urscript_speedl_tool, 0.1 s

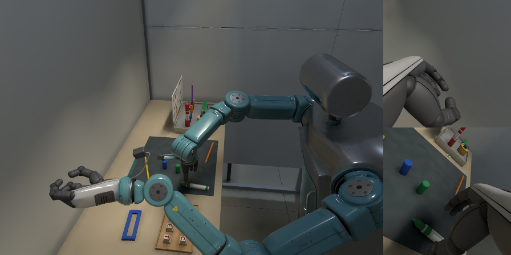R -13 711 862, 0 100 0, 27 0 96, 68, tips 15 5 125, 21 88 125, 4 88 125. L -298 419 502, -84 -6 54, 54 -2 84, 7, tips 18 -31 106, 18 -63 108, 6 -44 74. Base. Camera 776, 0 50 87, 100 1 0

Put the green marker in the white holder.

speedl(in_tool([0.011, 0.006, 0.060, 0.00, 0.00, 0.00]), a=5) # right
rq_move(92) # right
set_thumb([-0.001, 0.054, 0.000]) # right
set_index([0.000, -0.052, 0.000]) # right
set_middle([0.000, -0.062, 0.000]) # right
speedl(in_tool([0.000, 0.000, 0.000, 0.00, 0.00, 0.00]), a=5) # left
rq_move(236) # left
set_thumb([0.000, 0.000, 0.000]) # left
set_index([0.000, 0.000, 0.000]) # left
set_middle([0.000, 0.000, 0.000]) # left
set_base([0.000, 0.000, 0.00])
